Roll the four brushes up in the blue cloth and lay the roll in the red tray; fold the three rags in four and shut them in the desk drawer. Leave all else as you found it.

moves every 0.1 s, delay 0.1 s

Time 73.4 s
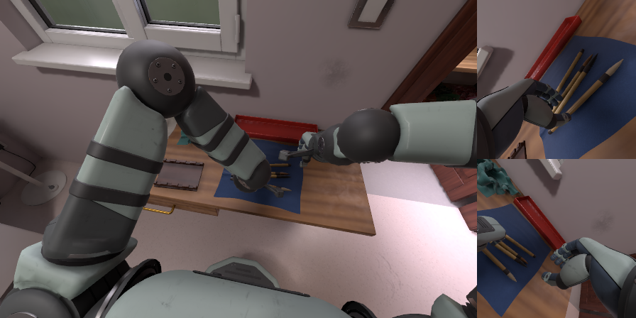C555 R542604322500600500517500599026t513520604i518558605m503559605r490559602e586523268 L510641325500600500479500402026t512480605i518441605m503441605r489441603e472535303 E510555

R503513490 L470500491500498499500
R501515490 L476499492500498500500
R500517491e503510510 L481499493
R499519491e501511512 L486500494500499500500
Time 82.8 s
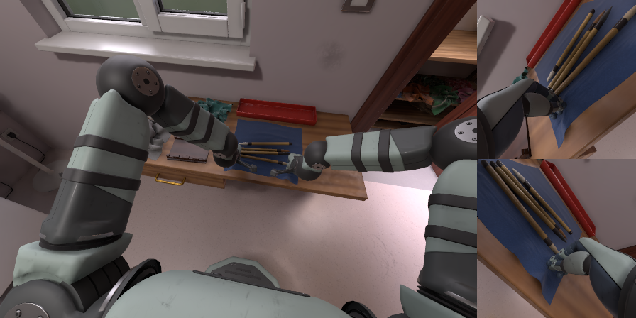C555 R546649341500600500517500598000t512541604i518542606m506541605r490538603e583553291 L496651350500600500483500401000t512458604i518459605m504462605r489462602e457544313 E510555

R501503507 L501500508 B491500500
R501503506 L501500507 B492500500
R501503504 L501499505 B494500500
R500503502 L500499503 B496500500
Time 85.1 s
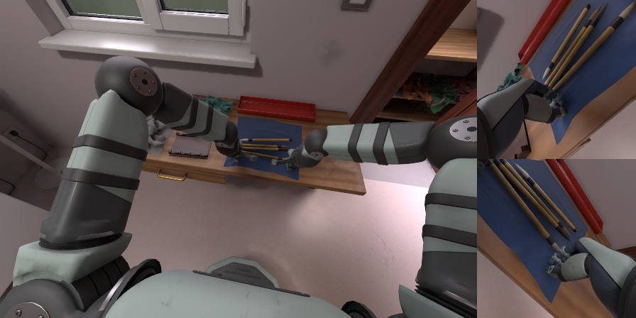C555 R547649344498599489517511598002t512532605i517547605m503546605r490547602e582553291 L497651353498599489483488402002t512468604i518452604m504454605r489453602e456545313 E510555

R499501493i500501501 L498502492i500499501
R499501492 L498502492i500500501m499499500
R499501492 L497502491i500501501m500499500
R499501491 L497502490
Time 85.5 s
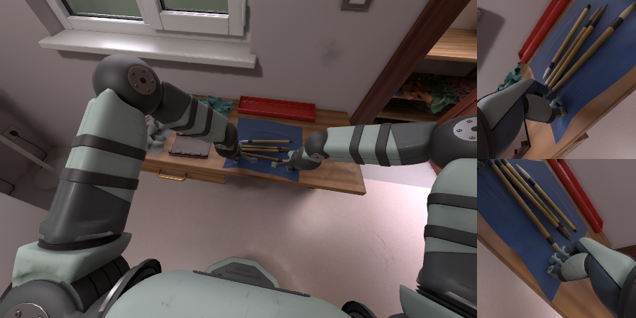C555 R546649342498599489517511598002t512532605i517548605m503547605r490547602e582553291 L496650351498599489483489402003t512468604i517451605m503453606r489453602e456544312 E510555

R499501491 L497502490
R499501490i501500501 L498501490i501501500m500501500
R499501490 L498501489
R499501489 L498501489
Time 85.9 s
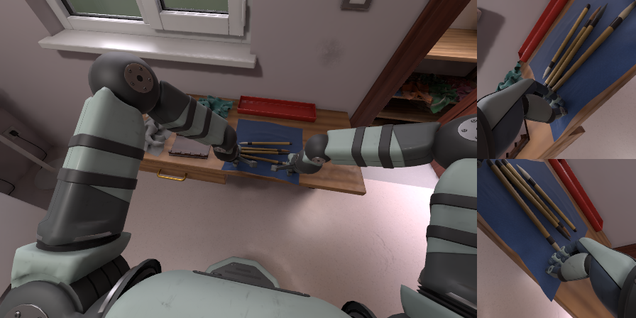C555 R546649339498599489517511598002t512532605i518548606m503547606r490547602e583552290 L496650347498599489483488402002t512468604i518453606m503453605r489453602e455543312 E510555

R498501488i500499500 L497501489
R498501489 L497501489
R499501492 L498501492
Ri500500499 Li500500499
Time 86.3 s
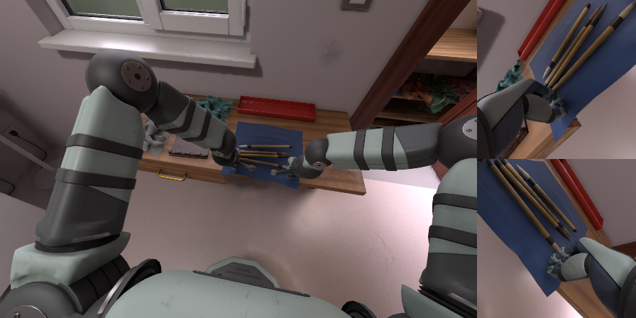C555 R545649335498599489517512598001t512532605i518546606m503547606r490547602e583551290 L495650343498599488483488402002t512468604i518454606m503454605r489453602e455542311 E510555

L500501498
hold
Ri500501500
hold
Ri499501500 Li499499500m501499500
R499500498 L499500497
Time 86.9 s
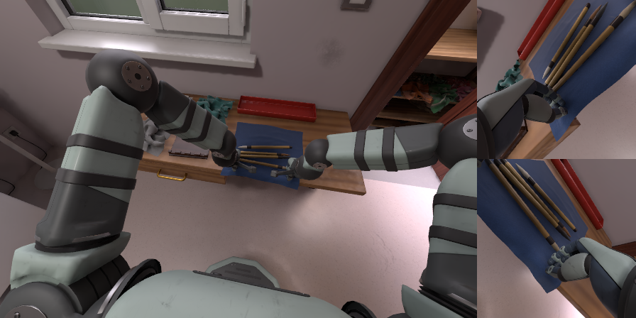C555 R545649334498599488517512598001t512532605i518546605m503547605r490547602e583551290 L495650342498599488483488402001t512468604i518454605m503454605r489453602e455542311 E510555

R499500497 L499500495i500499501
R499500496i500501501 L499500495
R499500495 L499501494
R499501495 L499501494
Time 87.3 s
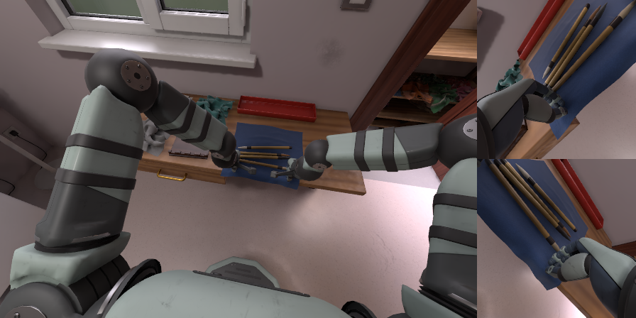C555 R545649334498599488517512598002t512532605i517547605m503547605r490547602e583551290 L495650341498599488483488402002t512468604i518453605m504453605r489453602e455541311 E510555

R499501496 L499501494m499500500
Ri501500500 L499502496
hold
R500501498 Li500501500
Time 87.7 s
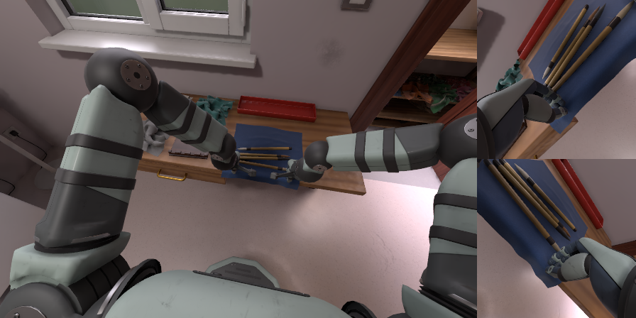C555 R545649333498599489517512598002t512532605i517547606m503547605r490547602e583551290 L494650340498599489483488402002t512468604i518453606m503453605r489453602e456541311 E510555

hold
hold
L499501498i500499500
Le490509506
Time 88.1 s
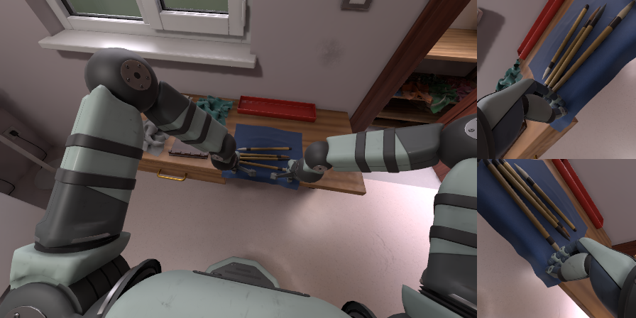C555 R545649332498599488517512598002t512532605i518547605m503547605r490547602e583551290 L494650340498599489483488402001t512468604i518455605m503453605r489453602e456541311 E510555

L499502498i500498500e478518511
R499501499i499500500 Le473525512
Le473527511
Li500498501e475530510
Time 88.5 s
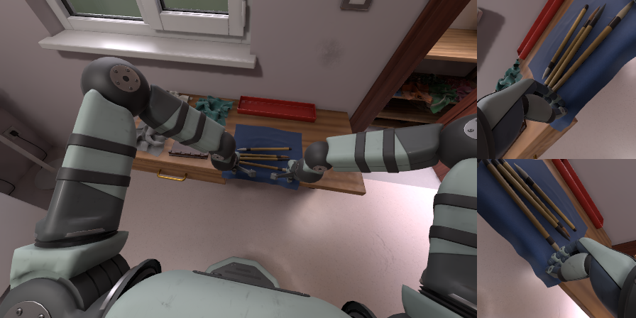C555 R545649332498599488517512598002t512532605i518546605m503547605r490547602e583551290 L494651340498599489483488402001t512468604i517454605m503453605r489453602e448547314 E510555

Le477531508
L499502498m501500501e480531506
L499502498499500501500e484533505
Le484533503
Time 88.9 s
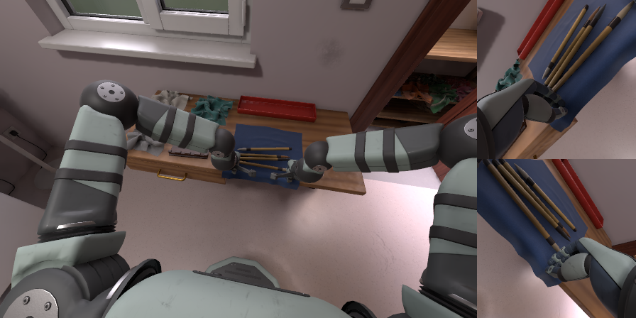C555 R545649332498599488517512598001t512532605i517546605m503547605r490547602e583551290 L495650340499599489483489402002t512468604i517454605m503453605r489453602e439558317 E510555

R500497498502498500500t500497500i501504501m500503500r500503500 L498499498502502500500t500503500i500495501m500496500r500497500e485526501
R501489497506495500500t500493500i501509500m500507499r500506500 L496491497506505499500t500507500i500490501m500491500r500494500e486510499
R501486495510493500500t500491500i501511500m500510500r500509500 L496487496510507498500t500510500i500486500m499488500r500491500
R500490492512492500500t500489500i500510500m500510500r500510500 L497490494512508497500t500511500m500489500r500491500
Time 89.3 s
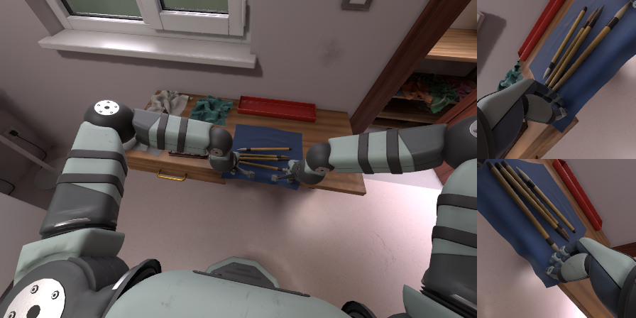C556 R545648332499600492514508599007t512530605i518550606m503550605r490550602e585550288 L494649339498600492480492402009t512471605i517449606m504450605r489450602e432568317 E510555

R500497490513492500500t500489500i500510500m500510501r500510500 L497497491511508496500t500511500i500492499m500490500r500490500
R499500489512492501500t500488500i500510500m500510500r500511500 L496500490511508496500t500511500i500492500m500491500r500489500
R499501487512492501500t500490500i500509500m500509500r500510500 L496501488511508495500t500510500i500493500m500492500r500490500
R499500486512492501500r500506500 L497501486511508495500i500495500
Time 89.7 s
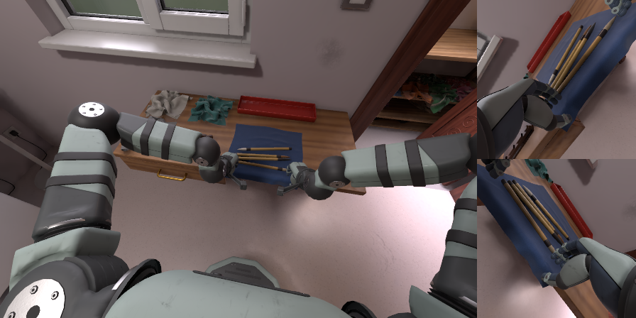C555 R545645329498600510502490600034t512517605i518563606m503563605r489563602e591550285 L493647337504600509468509406035t512484605i517436605m504436605r489437602e425568316 E510555

R498500486511492500500 L496501486510508496500
R499500489509494500500 L497500488508507497500e469515487
R498500491508494501500e526524482 L499501489507506497500e471517485
R498500492507495501500e526529480 L499501491506505497500e474517484
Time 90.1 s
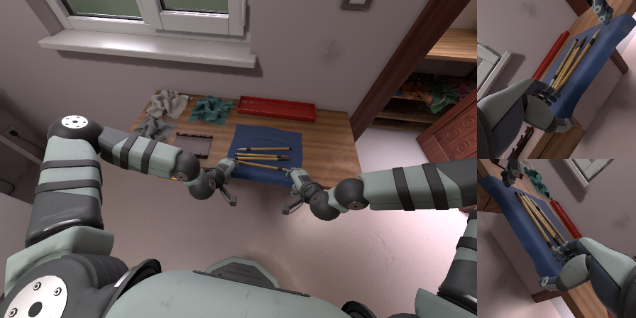C555 R544646324496597525491475596045t512510605i518569606m503568605r489569602e601557279 L491647333511597522459525412046t512490605i517431605m504431605r489431602e413574312 E510555

R499500494507496501500e521531483 L500500492506504497500e482517486
R499499495507496501500e515530486 L500499494506504497500e489518490
R499499495507496500500e511529489 L499499496506504497500e495520494
R500501496507496500500e508530490 L498500497506504497500e498522496
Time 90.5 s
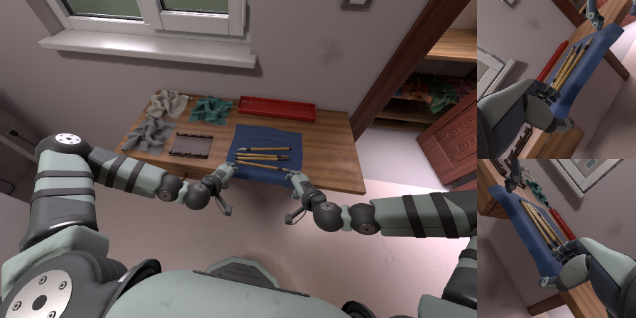C555 R544646322493594533486466593046t512510605i518569606m503568605r489569602e610569272 L491648329517594529455533417046t512490605i517431605m504431605r489431602e405581306 E510555

R500505495509495502500 L498505496508505495500e501533493
R501509494513495503500 L498510495511505493500e502540490
R501514494515496503500 L497514494513505493500e501541486
R501516495514496502500 L497515495512504493500e501532487
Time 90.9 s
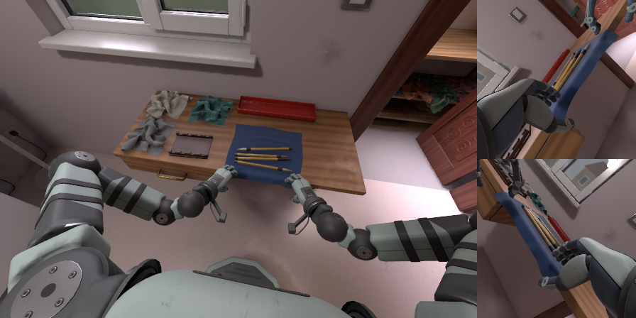C555 R544648320488589544480454587046t512510605i518569606m503568605r489569602e613585268 L491650328525589538452545425046t512490605i517431605m504431605r489431602e405594303 E510555

R500510496509497501500 L498510497508502495500e501518492
L500503498503501498500
hold
L500500499
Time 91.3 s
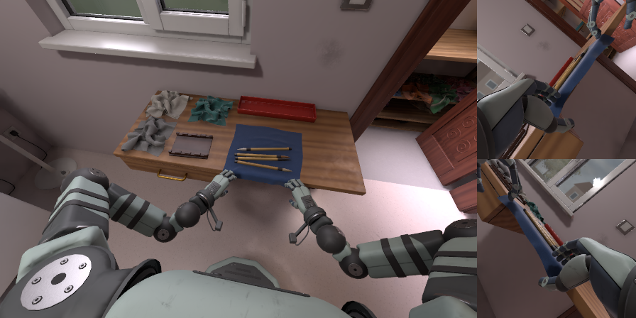C555 R544653319485582555478443579046t512510605i518569606m503568605r489569602e611595266 L490654327532582547453557432046t512490605i517431605m504431605r489431602e405603299 E510555

R499500500501500500500t500499500m500501500r500501500e501503498 L500500500501500500500t501501500i500499500m500499500r500498500
R500500502505500502500t500497500i500503500m500503500r500503500e501511492 L500499503505500497500t501503500i500497500m500497500r500497500
R502500505510500503500m500503500r500503500e500518489 L501498505508500494500e501512494
R503500506512501503500e498520489 L501499506510500493500t500502500e499516490
